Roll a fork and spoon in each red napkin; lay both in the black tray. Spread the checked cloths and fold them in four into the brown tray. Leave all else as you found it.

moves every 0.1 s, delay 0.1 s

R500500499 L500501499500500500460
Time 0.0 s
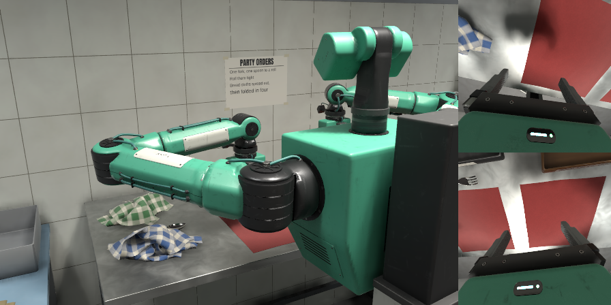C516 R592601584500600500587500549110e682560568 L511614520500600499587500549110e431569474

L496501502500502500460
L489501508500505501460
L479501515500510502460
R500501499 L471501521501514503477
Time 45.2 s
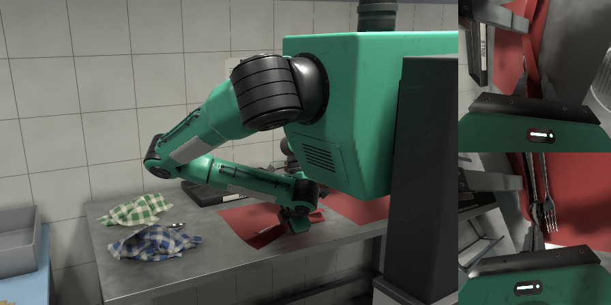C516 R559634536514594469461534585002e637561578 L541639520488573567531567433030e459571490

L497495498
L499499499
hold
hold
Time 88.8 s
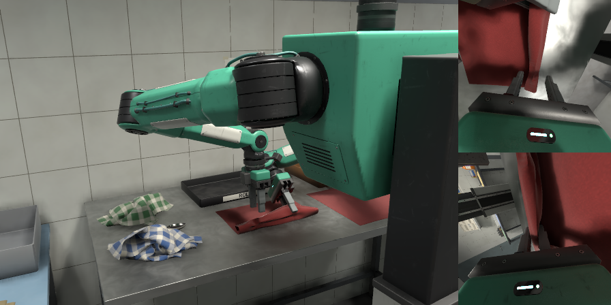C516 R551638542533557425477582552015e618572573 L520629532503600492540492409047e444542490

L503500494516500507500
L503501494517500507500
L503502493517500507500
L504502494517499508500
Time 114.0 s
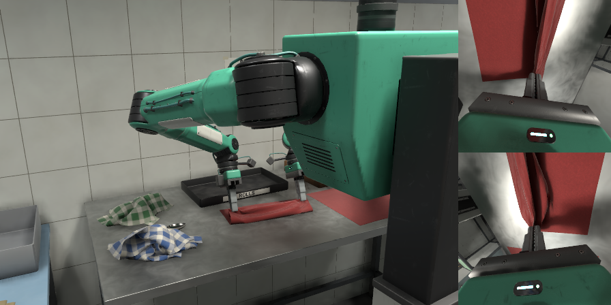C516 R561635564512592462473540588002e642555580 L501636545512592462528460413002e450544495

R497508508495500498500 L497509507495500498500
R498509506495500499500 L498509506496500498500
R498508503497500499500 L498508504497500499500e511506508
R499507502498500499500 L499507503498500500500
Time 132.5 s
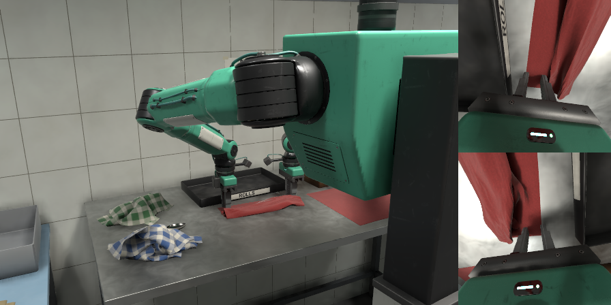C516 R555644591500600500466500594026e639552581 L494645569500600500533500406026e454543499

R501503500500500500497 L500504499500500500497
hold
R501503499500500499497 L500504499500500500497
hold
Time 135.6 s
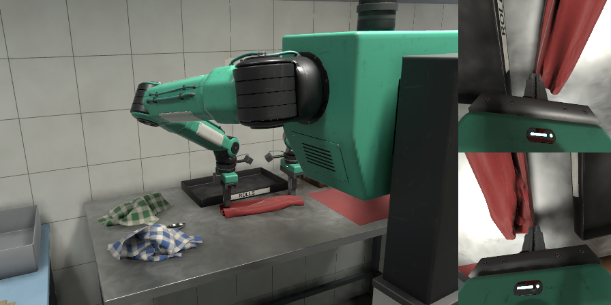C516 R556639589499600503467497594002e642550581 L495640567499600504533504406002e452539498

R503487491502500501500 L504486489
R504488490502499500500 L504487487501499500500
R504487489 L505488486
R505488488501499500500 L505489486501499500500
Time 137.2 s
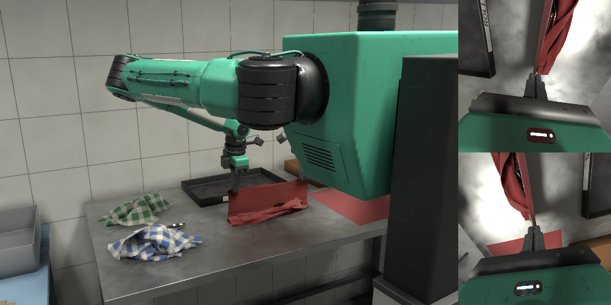C516 R563617570497600508462491592002e653540581 L503618546497600508538509408002e441521488

R504488489 L504488486
R505488489500499499500 L505488486500499500500
R505488488500499499500 L505488487
R505489489500499500500 L504489487500499500500
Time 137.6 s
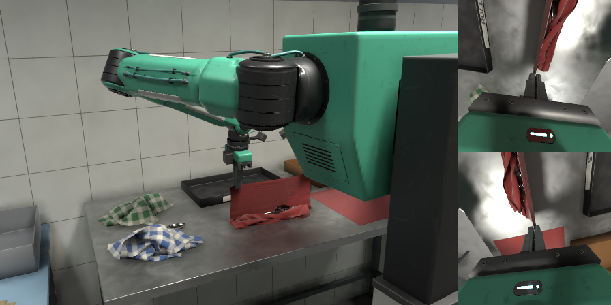C516 R564613566497600508461492592002e654538581 L504613541496600508539509408002e439518486

R504491491 L504491489
R503494493 L503494492
R502497496 L501497495
hold
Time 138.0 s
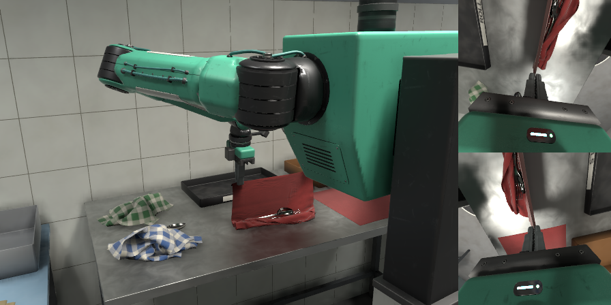C516 R566608562496600508461492592002e655536580 L506609537496600508540509409002e438516484

R500500499
L500501499
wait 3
R501499497 L501499497
R502496496501499500500 L501496495
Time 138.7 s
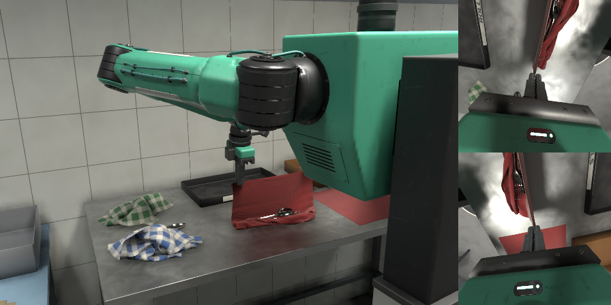C516 R566608562496600507461492592002e655536581 L506609536496600508540509409002e438515484

R502493494 L502493493500499500500
R503492492 L502492491
R503491492 L502491490
R503491492 L503491491
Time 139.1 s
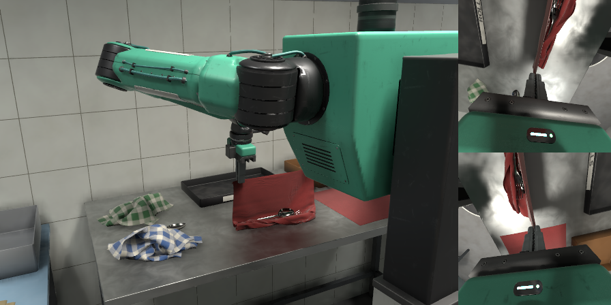C516 R566605560496600508460491591002e656535581 L507606534497600508541509409002e437514483

R503491492500499499500 L503491491
R503491492 L503491491500499500500
R503490492 L502490490e499490496
R503491492 L502491490
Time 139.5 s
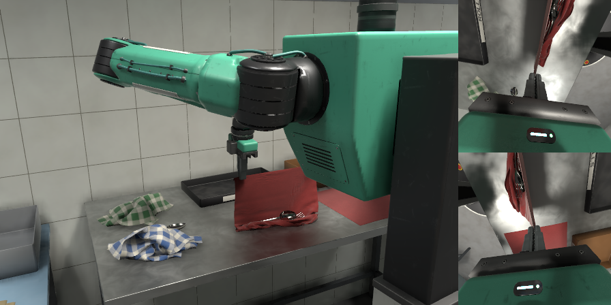C516 R567601557497600508459491591002e656534581 L508602530497600508541509409002e436511481

R503493493 L502493492
R502495495500499500500 L502495494
hold
R501500499 L500500498
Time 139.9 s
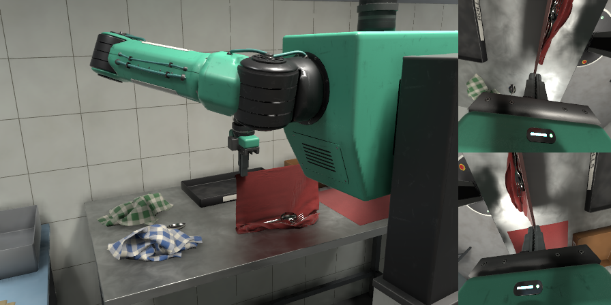C516 R568598554496600508459491591002e656532581 L509598528497600508541509409002e436508480

hold
hold
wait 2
R498502504499500499500 L497502504498500500500
R496504509497500498500 L495505509497500499500
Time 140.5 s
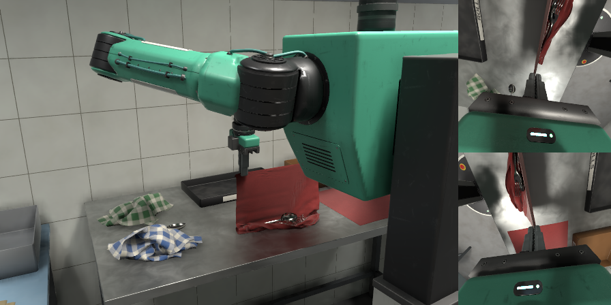C516 R568597554496600508458491590002e656532581 L509598527497600508541509409002e436508480

R492507515495500498500 L492507515495499498500
R490509520494500497500e491500502 L490509520494499497500
R489509521493500497500e490498503 L489509522493500497500
R489510521493500497500e488501503 L489510522493500497500
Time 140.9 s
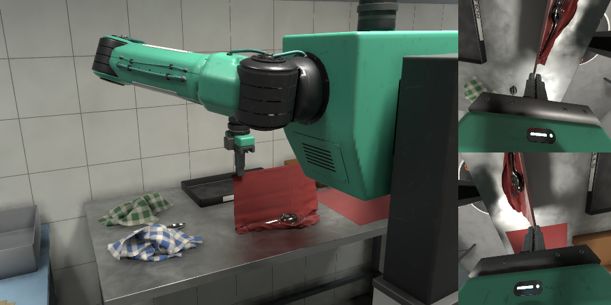C516 R565600561500600501458499591002e654533581 L506601534500600501542501409002e437511481

R490512521494500497500 L490512521494500497500
R490513520495500497500 L490514521495500498500
R491516519495500498500 L491516519496500498500
R491518518496500498500 L492518518496500498500
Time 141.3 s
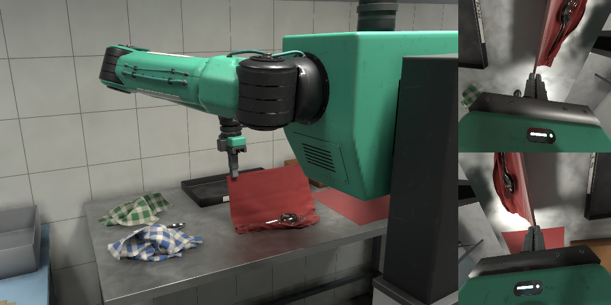C516 R561605570504600491458510590002e649534582 L501606543504600491542490410002e439517486

R492519517497500498500 L492519518496500499500e509514512
R492519517497500498500 L491519518496500499500e511514514
R492520517496500498500 L491519517497500498500e510513512
R492520516496500498500e491508500 L492520516497500498500e511516512
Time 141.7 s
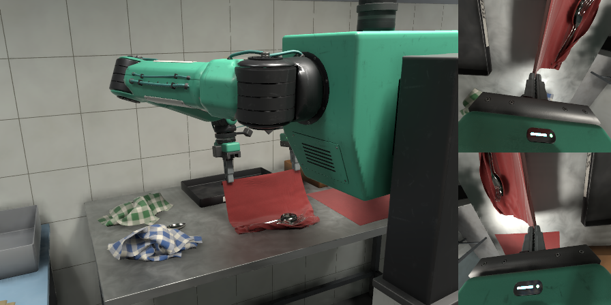C516 R557612577507599486459516590002e643538583 L498612551506599485541484410002e443523491

R492521515497500499500 L493521515497500499500
R493521514497500498500 L494522514496500499500
R494524512496500498500 L494524512496500498500
R494524511496500498500 L494524511497500498500
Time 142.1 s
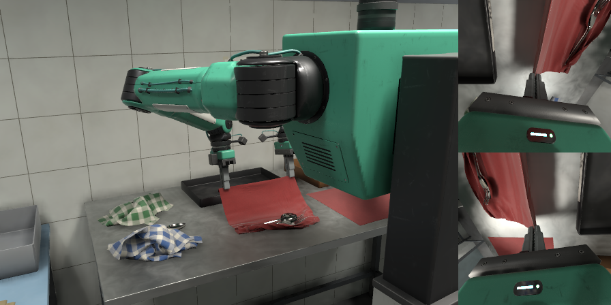C516 R554622585510597479460523588002e636543583 L494623558509597479541477412002e448531496

R494524510497500498500 L495525511497500499500
R495525510497500498500 L495525510496500499500
R495525509497500499500 L496525509496500498500e519520512
R496525508497500499500 L497525508497500498500
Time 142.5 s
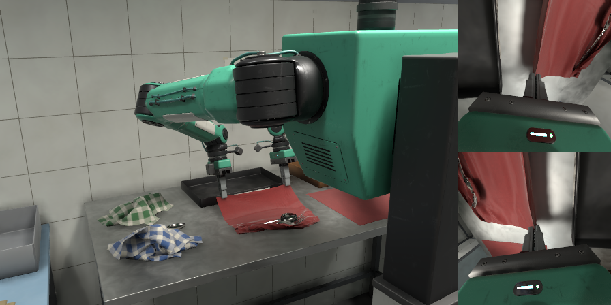C516 R551632591513595473460530587002e628549582 L492633564512595473540470413002e455541500

R497521505497500499500e485509497 L497521506498500499500
R498515502 L498516503
R499507501 L499508501500500500500
hold
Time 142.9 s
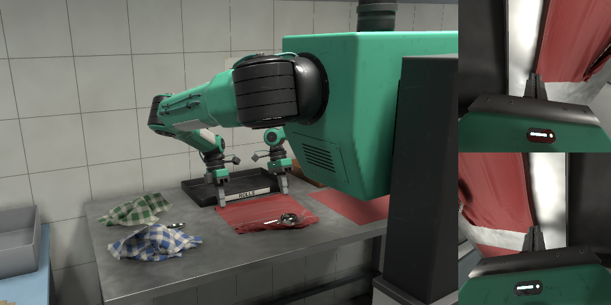C516 R550641593514594469461534585002e623554581 L491642567514594469539466415002e461548503

hold
hold
hold
R501500500500500500510 L500500499500500500510
hold
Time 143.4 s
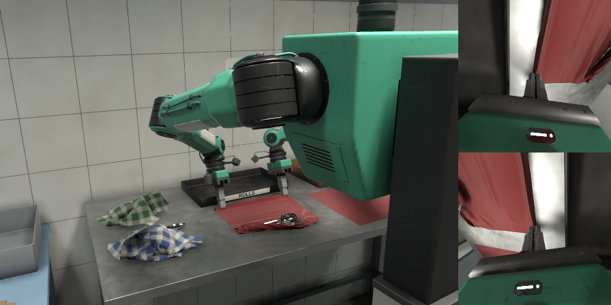C516 R550642593514594469461534585002e622554581 L491643567514594469539466415002e461548503

R500500499
hold
hold
hold
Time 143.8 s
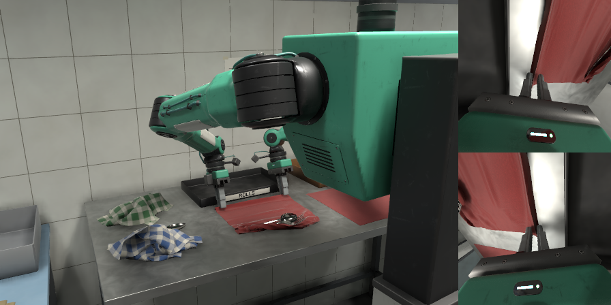C516 R550642594514594469461534585011e622554581 L491643567514594469539466415012e461548503

R500499499 L501499499
R500496499 L501496499
R501495499 L500496499
R501498499 L500498499
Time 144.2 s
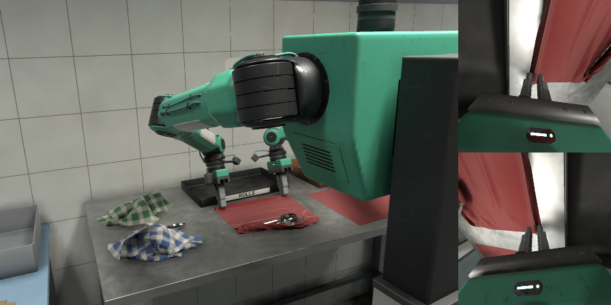C516 R550641594514594469461534585012e622554581 L491641567514594469539466415012e461548503

hold
hold
hold
R500495500500500500514 L500495499500500500514
R500489499 L500489499
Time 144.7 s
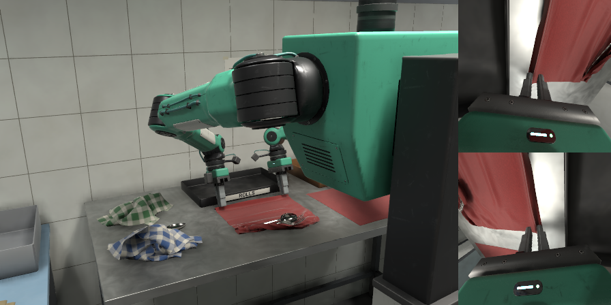C516 R550640594514594469461534585012e623553581 L491641567514594469539466415012e461547503

R503487494501500501500 L502487494501500501500
R506489488503500501500 L504489487503500501500e485485492
R510493481504500501500 L507493479504500502500
R512496476504500502500 L509496475504500502500
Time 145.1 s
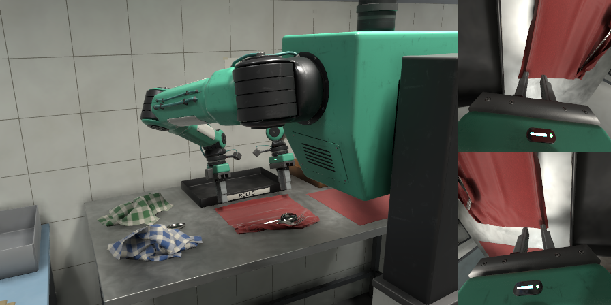C516 R551635590513595472460531586026e627551582 L492636563513595472540469414026e457543501

R513498475504500502500 L509498473504500502500
R513498476505500502500 L510498474505500502500
R513499475505500502500e519495500 L510498473505500502500e485488487
R513499475504500502500e518495499 L510498473504500501500e487488489
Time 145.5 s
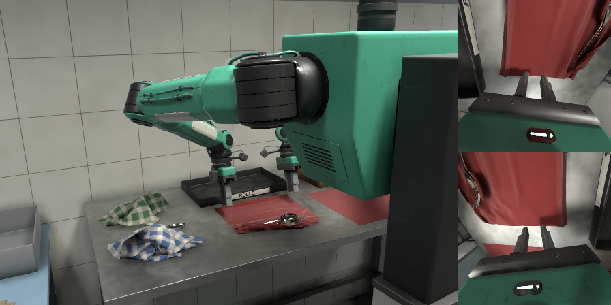C516 R557634580510597479459524588026e636549582 L496635552509597479541477412026e448538495

R513498476504500502500e517495499 L510498473504500501500
R513498475504500502500 L509498474504500502500
R513498475504500502500 L509499473504500502500
R513498475504500502500 L510498474505500502500
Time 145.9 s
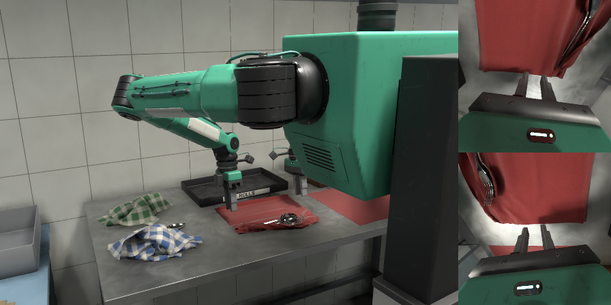C516 R561633571507598484459518589026e644547581 L499634542507598484541482410026e443533490

R513499475504500502500 L510498473504500502500
R513499475505500502500 L510498473504500502500e494493493
R513498476505500502500 L509498474504500502500e495493494
R512498475504500502500 L509498474504500502500e494494493
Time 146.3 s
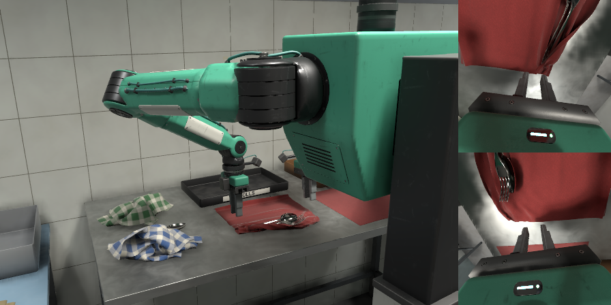C516 R567632559504600492458509591026e650547580 L504633530504600492541491409026e439531486

R512498475504500502500 L510498474505500502500e495495494
R512498476504500502500 L509498475504500502500
R510499481503500502500 L507498480503500501500
R508499486503500501500 L506499485502500501500
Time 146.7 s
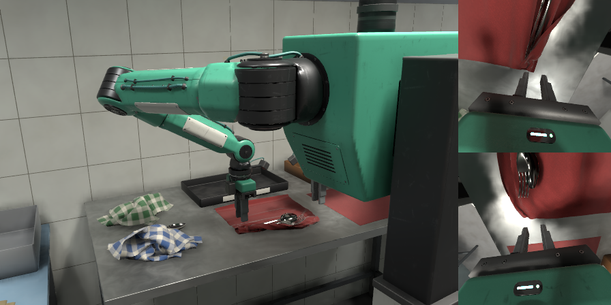C516 R572631549501600498458502591026e655548579 L507631519501600498542498409026e437528483

R504500492 L503500491
L501501496
hold
hold
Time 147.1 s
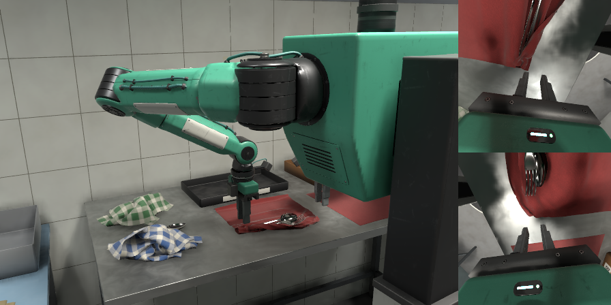C516 R573631546500600500458500591026e656549578 L508631516500600500542500409026e436529482

R498505495500500500497 L501500499501500500500
R494509490
R492511487 L500501499
R493511488
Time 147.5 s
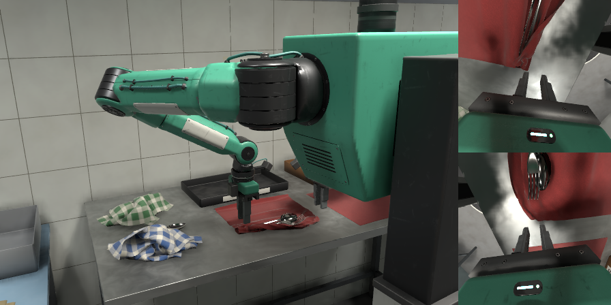C516 R572633543500600500458500591023e653551578 L509631516500600500542500409026e436529482

R493511488e487507501
R493511488
R496511492
R499511497
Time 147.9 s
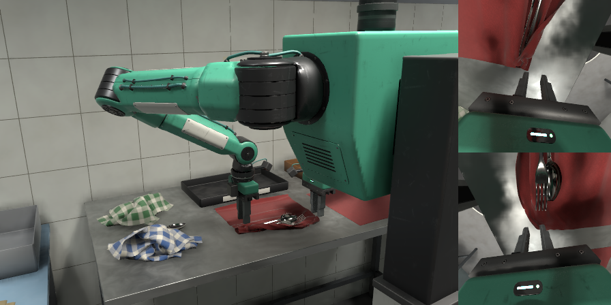C516 R569637539500600500458500591023e647555578 L508631516500600500542500409026e436529482

R500511499
R500511499
R500511499
R500511499
